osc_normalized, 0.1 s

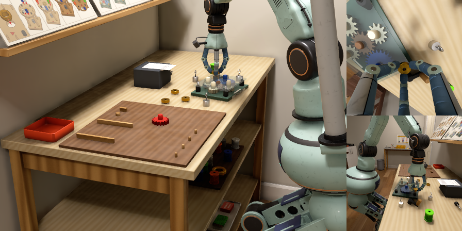R 342 -342 60, 0 0 -100, 32 -95 0, 23, tips 0 -19 146, 17 10 146, -18 9 146. Base. Camera -100 1387 554, 32 -88 -36, -94 -33 -1

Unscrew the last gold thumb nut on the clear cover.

[0.004, 0.004, 0.001, 0.000, -0.003, 0.354, 0.88, 0.000, 0.000, 0.000, 0.000, 0.000, 0.000, 0.000, 0.000, 0.000, 0.000, 0.000, 0.000]
